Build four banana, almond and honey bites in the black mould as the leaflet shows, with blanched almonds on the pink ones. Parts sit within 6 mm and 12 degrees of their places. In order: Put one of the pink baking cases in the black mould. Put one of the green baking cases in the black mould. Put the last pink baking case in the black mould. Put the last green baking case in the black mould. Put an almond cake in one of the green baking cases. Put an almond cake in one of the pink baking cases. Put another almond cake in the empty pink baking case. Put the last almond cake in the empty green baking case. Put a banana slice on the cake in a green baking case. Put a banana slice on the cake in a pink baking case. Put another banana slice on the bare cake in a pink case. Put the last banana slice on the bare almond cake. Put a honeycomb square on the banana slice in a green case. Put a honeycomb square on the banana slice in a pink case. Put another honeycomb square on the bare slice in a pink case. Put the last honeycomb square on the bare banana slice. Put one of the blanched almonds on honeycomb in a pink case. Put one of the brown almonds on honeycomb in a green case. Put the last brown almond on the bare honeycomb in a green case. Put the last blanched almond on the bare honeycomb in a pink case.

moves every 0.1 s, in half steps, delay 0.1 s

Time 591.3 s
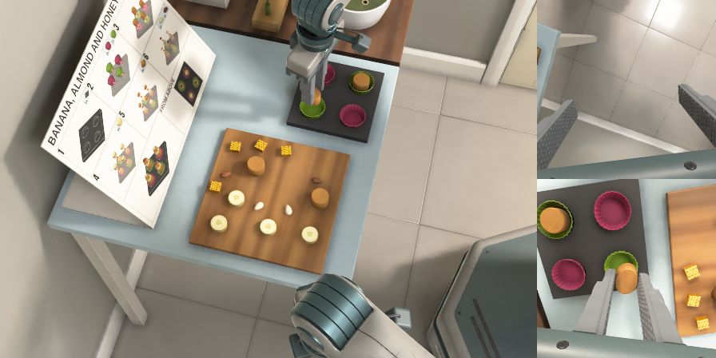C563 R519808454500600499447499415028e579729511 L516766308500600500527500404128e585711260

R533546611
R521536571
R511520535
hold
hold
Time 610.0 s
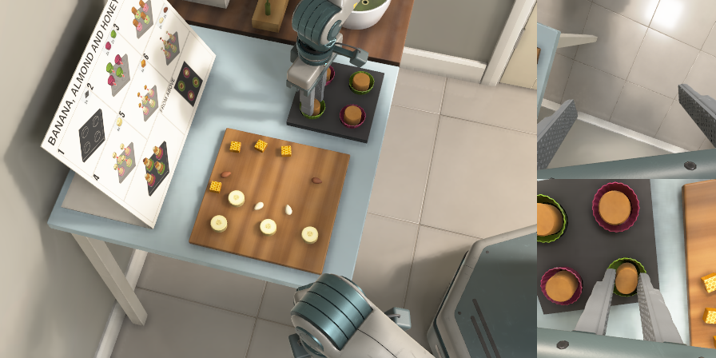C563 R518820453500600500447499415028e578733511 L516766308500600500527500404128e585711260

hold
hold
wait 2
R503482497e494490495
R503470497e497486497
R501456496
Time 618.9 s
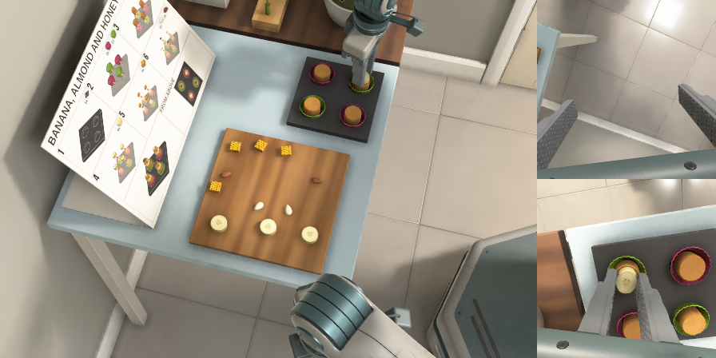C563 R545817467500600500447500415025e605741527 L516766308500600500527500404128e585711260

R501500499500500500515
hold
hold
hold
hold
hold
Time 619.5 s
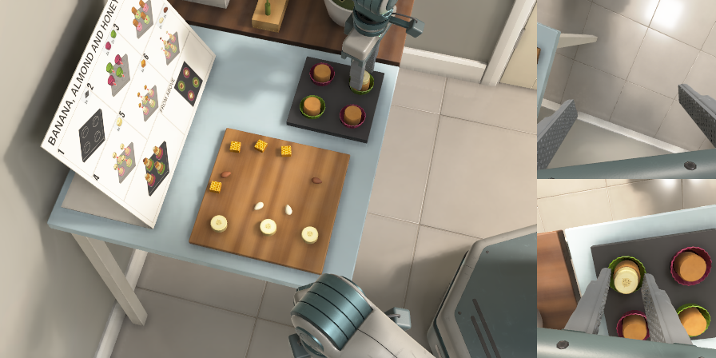C563 R544818467500600500447500415040e605741526 L516766308500600500527500404128e585711260

R503482500
R503466500
R503450497
R500446492
R492454471
R483466443
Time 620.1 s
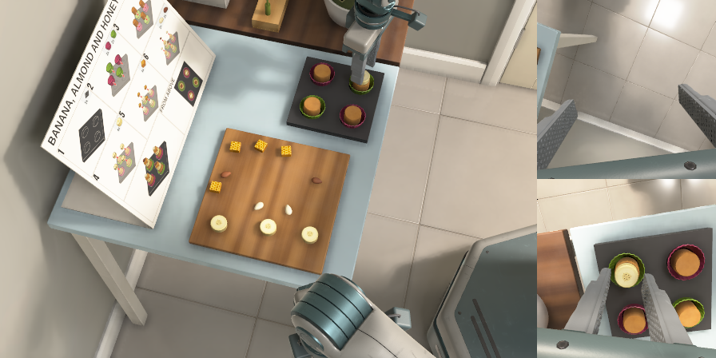C563 R544812467500600500447500415040e606740527 L516766308500600500527500404128e585711260

R470480403e405452455
R459490371
R453494352
R450496343
R449498338
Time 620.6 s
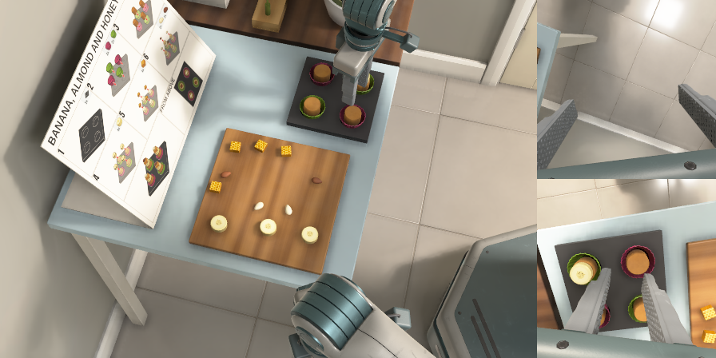C563 R538807449500600501447501415040e587732517 L516766308500600500527500404128e585711260

R448498336e366456374
R448500336
R448502336
R448510336
R447520338e405496350
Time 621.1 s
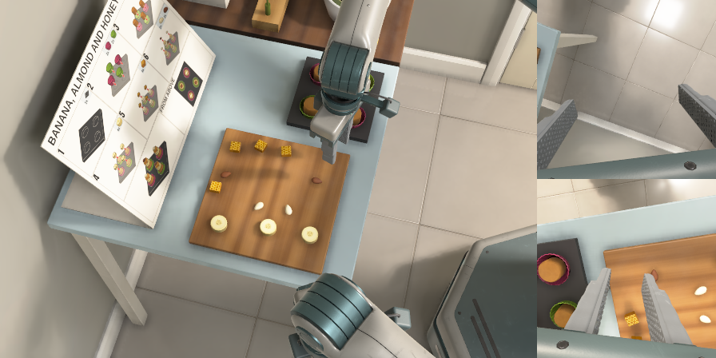C563 R527808416500600501447501415040e560723492 L516766308500600500527500404128e585711260

R451530345e417506354
R454534359e432512362
R467530395
R479524431
R490512466
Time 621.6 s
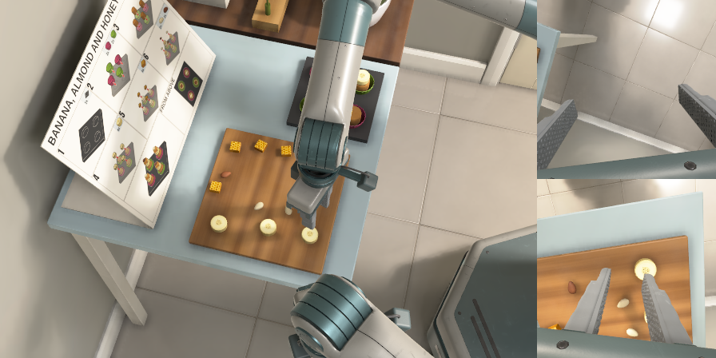C563 R518813386501600501447501415040e544723464 L516766308500600500527500404128e585711260

R497506486
hold
hold
hold
hold
R500512500
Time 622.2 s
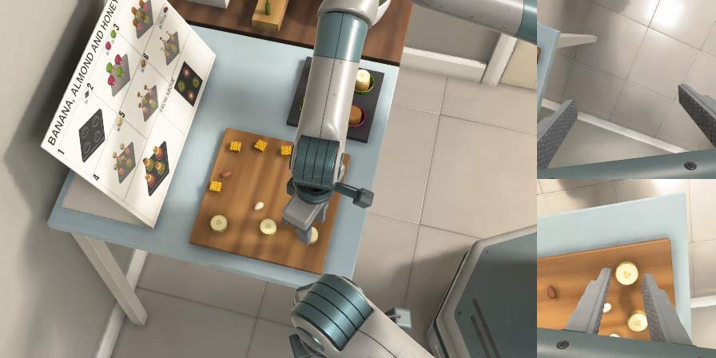C563 R516815382500600500447500415040e542724460 L516766308500600500527500404128e586711260

R500524500
R500536500
R501538499
R503530500
R503520500
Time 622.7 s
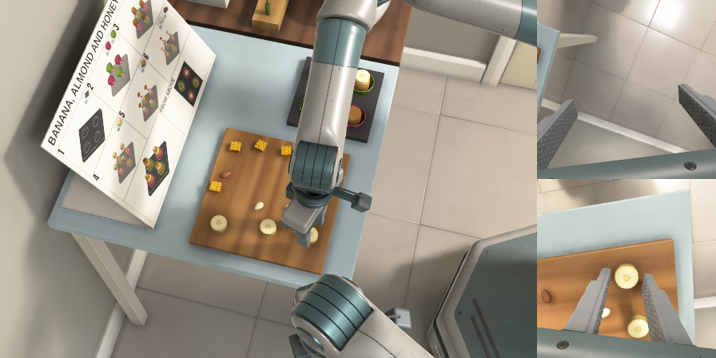C563 R516820382500600500447500415040e542727459 L516766308500600500527500404128e585711260

hold
R503504500
hold
R501500499500500500497
R501498499500500500496
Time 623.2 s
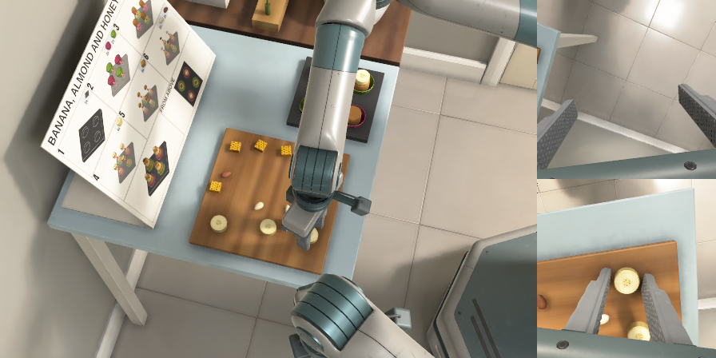C563 R516823382500600500447500415040e542729459 L516766308500600500527500404128e585711260

hold
R503496500499500501497
hold
R503498500500500500497
hold
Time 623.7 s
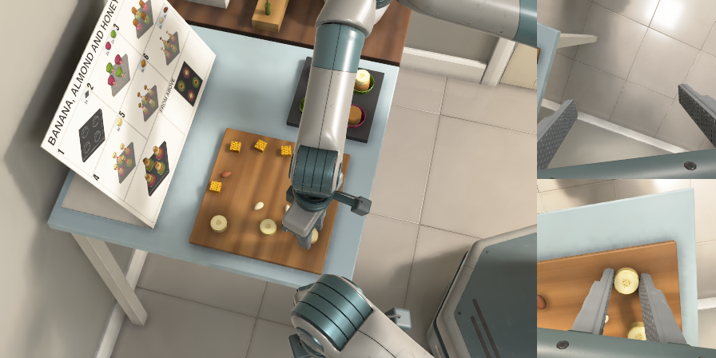C563 R516823382500600500447500415033e542729459 L516766308500600500527500404128e585711260

R501498499500500500497
hold
hold
hold
R503498500500500500497
R503498500500500500496
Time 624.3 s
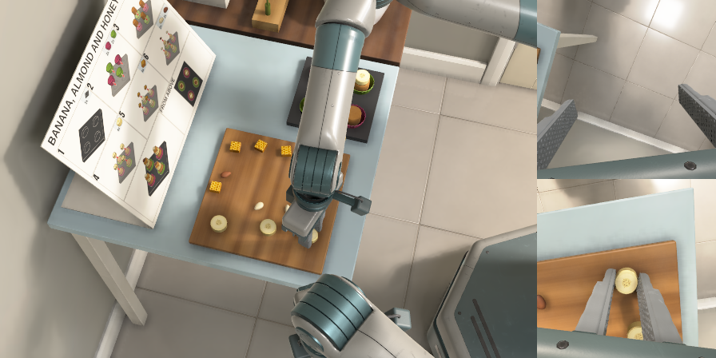C563 R516823382500600500447500415028e542729459 L516766308500600500527500404128e585711260

R503498500500500500508
hold
R503498500500500500508
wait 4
R501482501
R502464510
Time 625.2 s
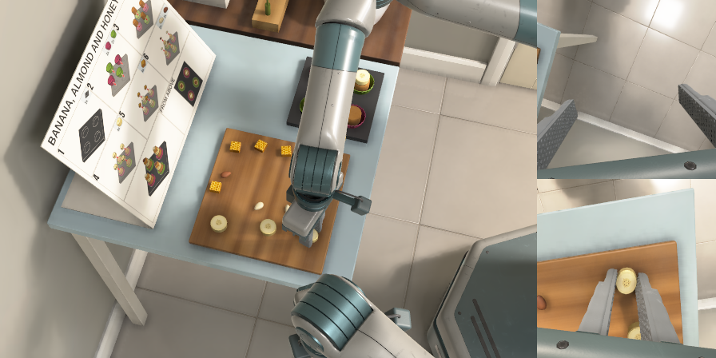C563 R516823382500600500447500415025e542729459 L516766308500600500527500404128e585711260

R504446534
R509442566e526470557
R512448607e543476592
R516460638e559484618
R518474659e571500629
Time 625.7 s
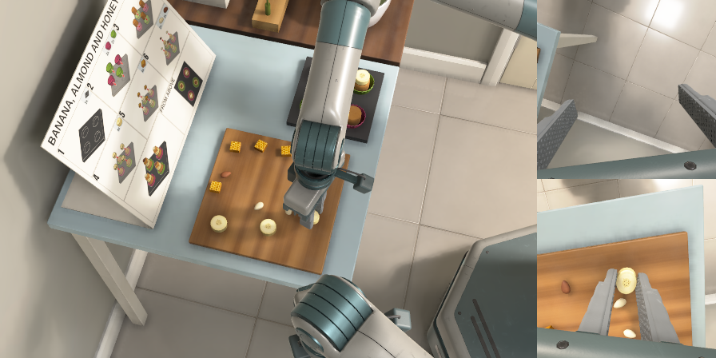C563 R516815390499600499447499415025e546724468 L516766308500600500527500404128e585711260

R520486666e581508630
R520496669
R520498669
R518498668
R520498669
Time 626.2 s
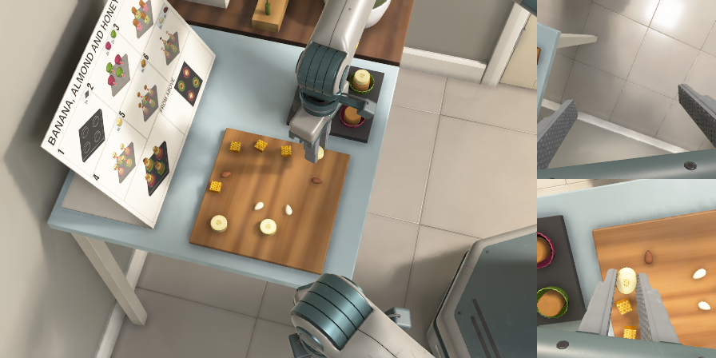C563 R519812424500600499447499415025e563726496 L516766308500600500527500404128e585711260

R521500668e603526591
R520504666
R519506658
R516508644
R513506609
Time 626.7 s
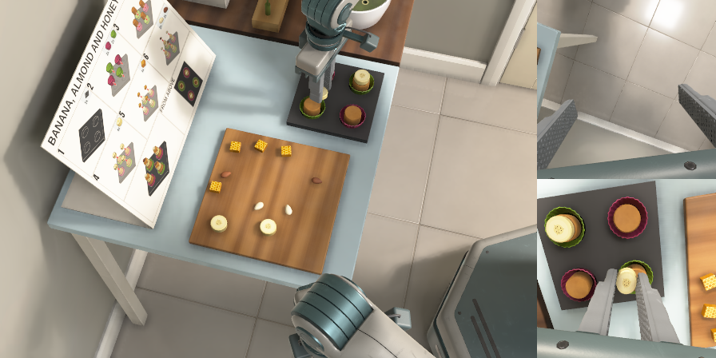C563 R523812458500600499447499415025e585733516 L516766308500600500527500404128e586711260

R509506569
R507502534
hold
hold
hold
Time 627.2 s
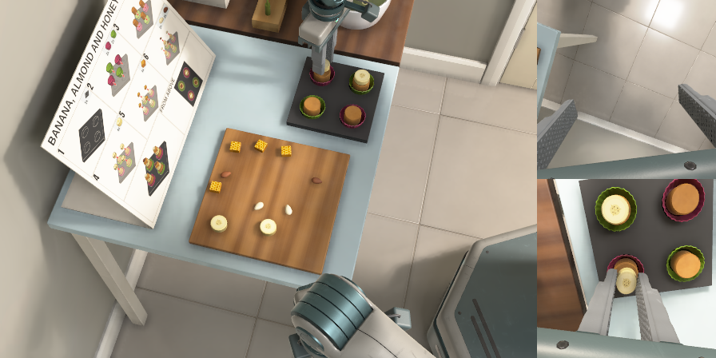C563 R524814473500600500447500415025e594736522 L516766308500600500527500404128e586711260

hold
R501504499
R501512499
R501516499
R501516499
R501512499
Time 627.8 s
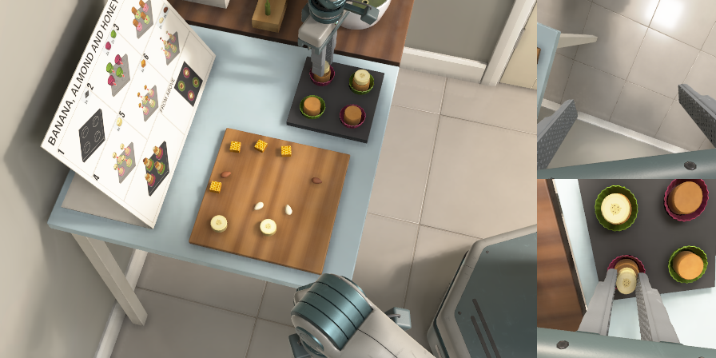C563 R524816473500600500447500415025e594737521 L516766308500600500527500404128e585711260

hold
R503502500
R503500500500500500515
hold
hold
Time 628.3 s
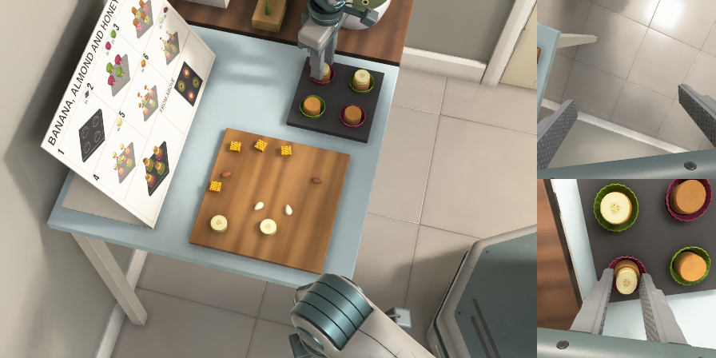C563 R524817473500600500447500415040e594737521 L516766308500600500527500404128e585711260

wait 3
R501482499
R501466499
R501450496
R501446493
R493452469e478478488
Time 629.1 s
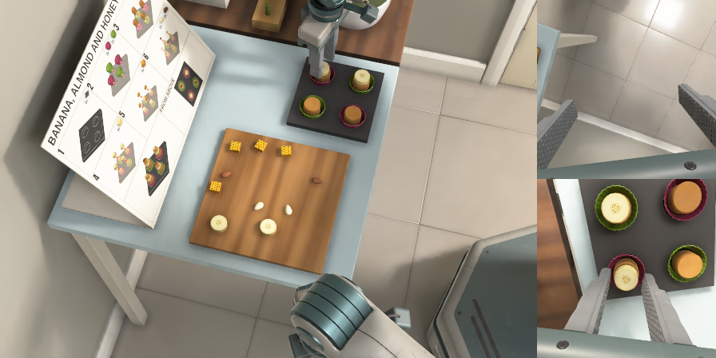C563 R524814473500600500447500415040e594737521 L516766308500600500527500404128e585711260

R484464441e454470473
R470478401e422460452
R459490371
R453496349
R451496339
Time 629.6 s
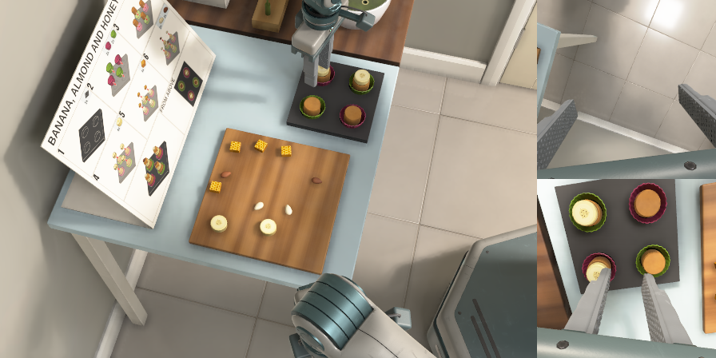C563 R520807460500600500447500415040e584731515 L516766308500600500527500404128e585711260

R449498335
R449496335e387470381
R449498335e393474372
R449502335
R449512335
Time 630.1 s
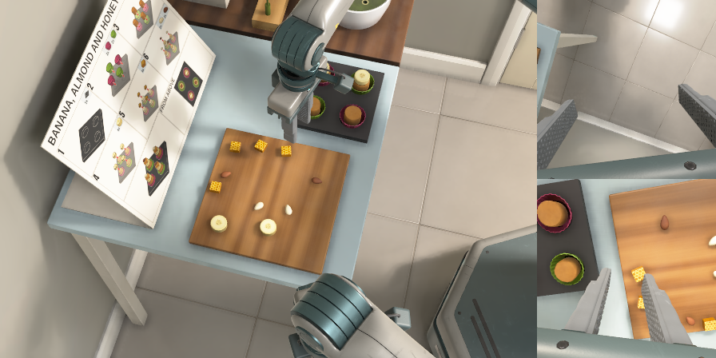C563 R509807427501600500447501415040e561724493 L516765308500600500527500404128e585711260

R449520335
R452530343
R457532358e437518362
R468530394500500503500
R479522431
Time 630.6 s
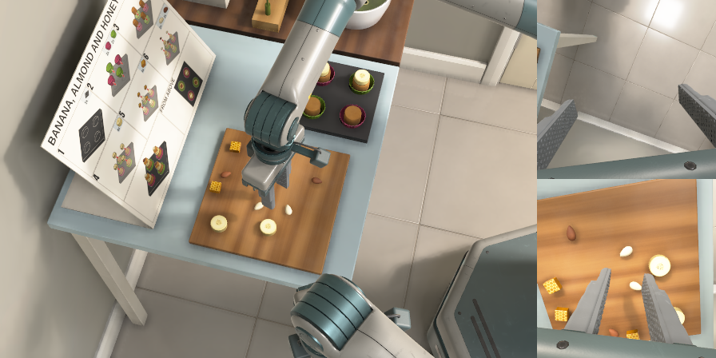C563 R499812395501600500447501415040e544725465 L516766308500600500527500404128e585710260

R490514466
hold
hold
hold
hold
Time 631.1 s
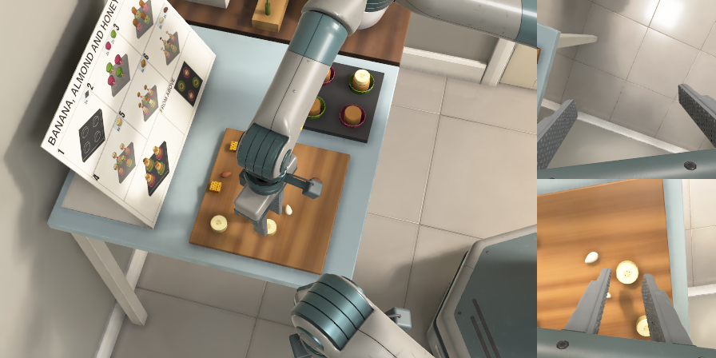C563 R496815386500600500447500415040e541726456 L516765308500600500527500404128e586710260

R501510499
R501524499
R501536499
R501538499
R503530500
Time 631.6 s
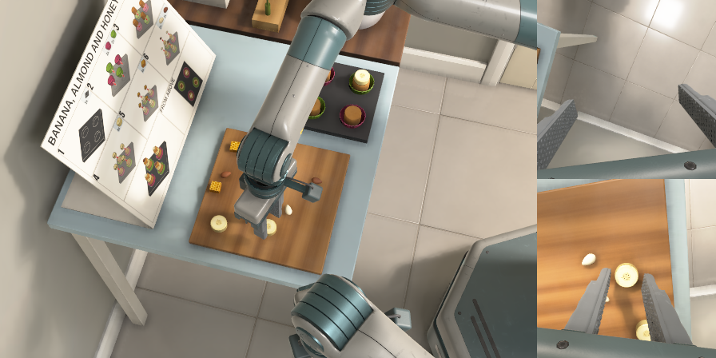C563 R496819386500600500447500415040e541728456 L516766308500600500527500404128e586710260

R503520500
hold
hold
hold
R503498500500500500497
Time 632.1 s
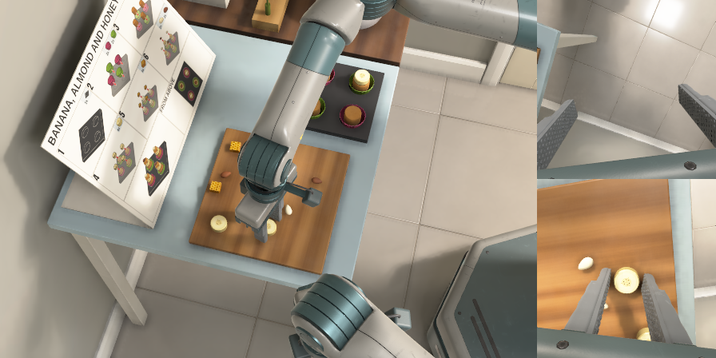C563 R496823386500600500447500415040e540731455 L516766308500600500527500404128e585710260

R503498500500500500496
hold
R503498500500500500497
hold
R501498499499500501497
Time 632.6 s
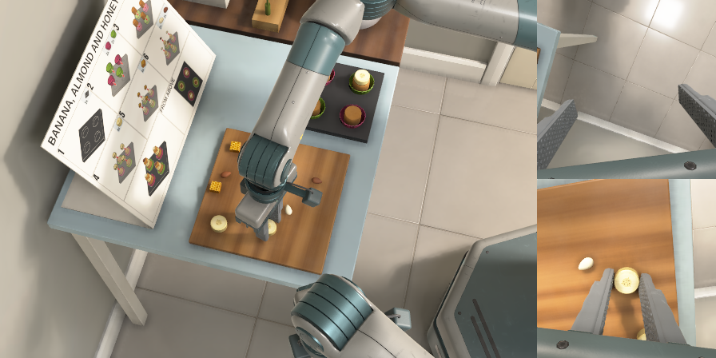C563 R496823386500600500447500415033e540731455 L516766308500600500527500404128e585710260

hold
R500498500500500500497
hold
R503498500
hold
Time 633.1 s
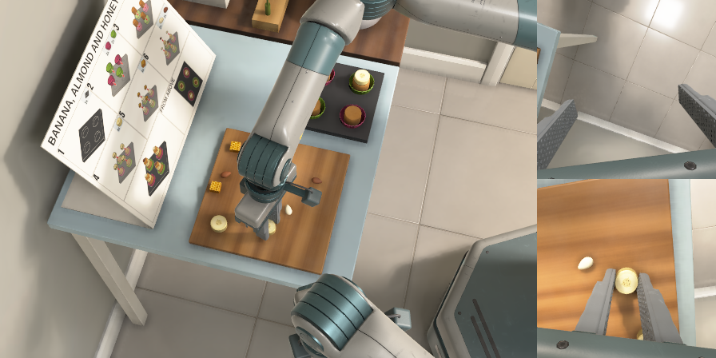C563 R496823386500600500447500415028e540731455 L516766308500600500527500404128e585710260

R503498500500500500497
R503498500500500500496
hold
hold
R504482501
R507464507
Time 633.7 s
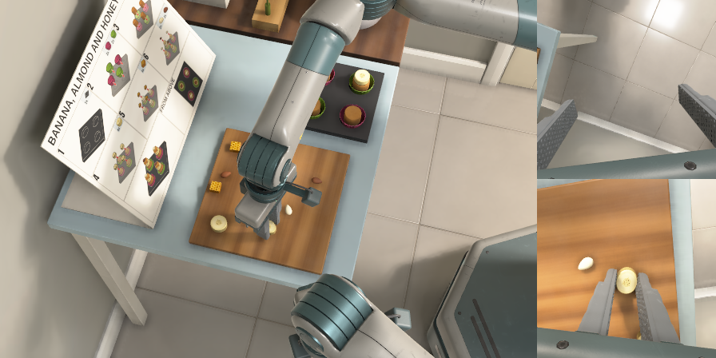C563 R496823386500600500447500415025e540731455 L516766308500600500527500404128e585710260

R521446528
R539440553
R562446586
R579458609e555472617
R592476624500500500500
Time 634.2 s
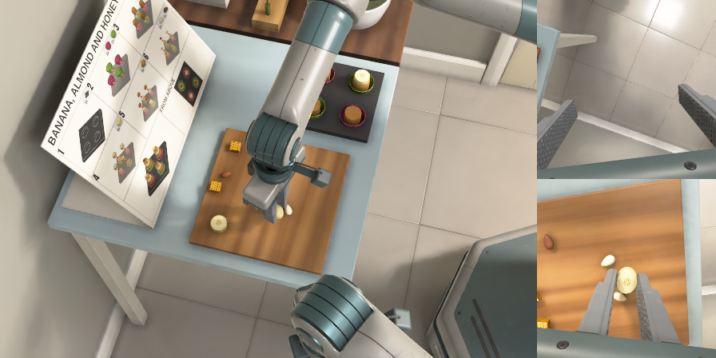C563 R501814393500600500447500415025e544726465 L516766308500600500527500404128e585710260

R596488631
R598496633
R599500634
R599502634e602520623
R599504631
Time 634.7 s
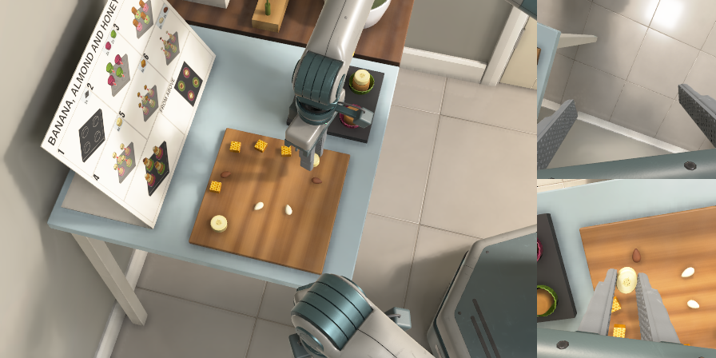C563 R519812419499600499447499415025e560725493 L516766308500600500527500404128e585711260

R593506626
R586508613
R564508584
R543506554
R522502526
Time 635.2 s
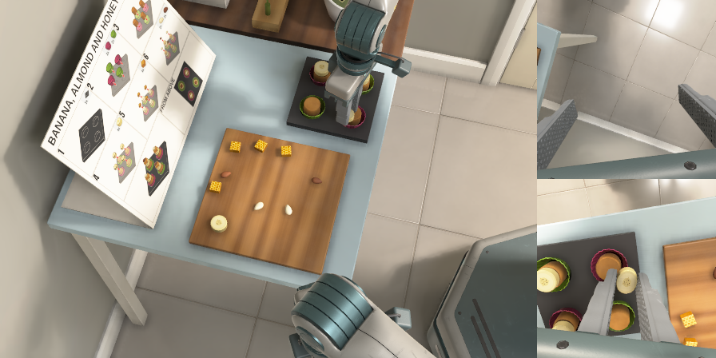C563 R536813444499600499447499415025e583732515 L516765308500600500527500404128e585711260

hold
hold
hold
hold
R503506500
R503512500
